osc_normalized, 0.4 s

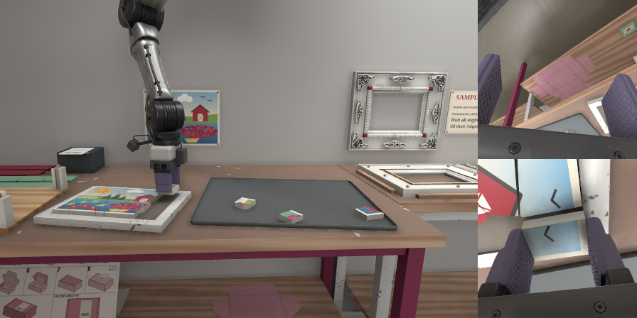R 106 -378 52, 0 0 -100, -80 -60 0, 50. L 525 -64 276, 0 0 -100, 0 -100 0, 94. Base. Camera 530 309 292, -68 -70 -21, -71 70 1

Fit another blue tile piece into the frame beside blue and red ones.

[-0.003, 0.005, -0.066, -0.001, 0.000, 0.014, -0.03, 0.000, 0.000, 0.000, 0.000, 0.000, 0.000, -1.00, 0.000, 0.000, 0.000]
